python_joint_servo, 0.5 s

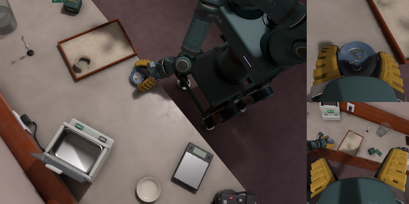R joints -2 -29 -9 126 -1 30 126, 407 -305 442, 79 16 -59, 42 -84 34, 87. L joints -61 82 -52 115 164 46 48, 588 -55 17, 73 -32 -60, -41 -91 0, 66. Torso joints 114. Camera 884 333 1170, -24 -22 -94, -87 49 11
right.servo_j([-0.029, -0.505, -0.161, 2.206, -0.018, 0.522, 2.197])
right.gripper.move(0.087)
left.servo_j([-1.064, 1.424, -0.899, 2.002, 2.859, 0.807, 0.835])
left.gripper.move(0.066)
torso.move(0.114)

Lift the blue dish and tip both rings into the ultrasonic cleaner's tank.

left.servo_j([-1.073, 1.307, -0.927, 2.022, 2.762, 0.749, 0.844])
left.gripper.move(0.056)
